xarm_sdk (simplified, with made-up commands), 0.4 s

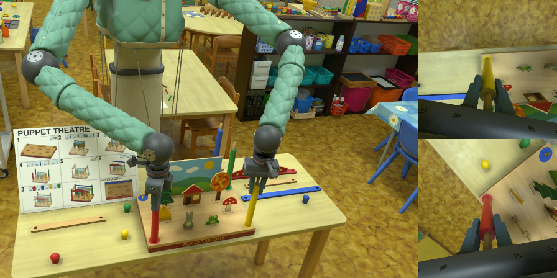R 929 -151 197, 0 0 -100, -89 46 0, 24. L 942 193 198, 0 0 -100, -32 -95 0, 24. Camera 1790 -391 1006, -77 35 -53, 35 93 11
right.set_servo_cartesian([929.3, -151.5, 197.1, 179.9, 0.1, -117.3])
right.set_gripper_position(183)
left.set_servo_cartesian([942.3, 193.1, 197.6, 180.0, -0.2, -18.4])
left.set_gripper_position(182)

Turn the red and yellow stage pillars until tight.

right.set_servo_cartesian([929.9, -151.9, 196.3, 179.9, 0.3, -119.2])
right.set_gripper_position(339)
left.set_servo_cartesian([942.4, 193.1, 197.8, 180.0, -0.1, -20.1])
left.set_gripper_position(339)
